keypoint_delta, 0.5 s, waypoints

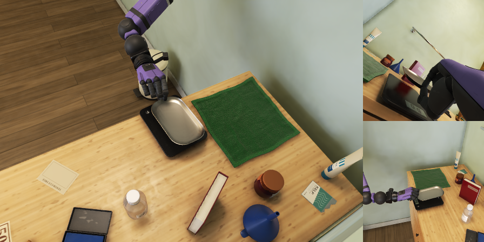R -8 623 454, 31 61 -73, 23 -79 -56, 0, tips 17 41 103, 20 51 101, 7 32 70, -8 28 64, -17 31 57. Base. Camera 673, 6 84 53, 100 -7 0

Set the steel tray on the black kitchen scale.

R508506481481544548486545535t504521482i504483484m500500500r500500498l501500501 B500500500
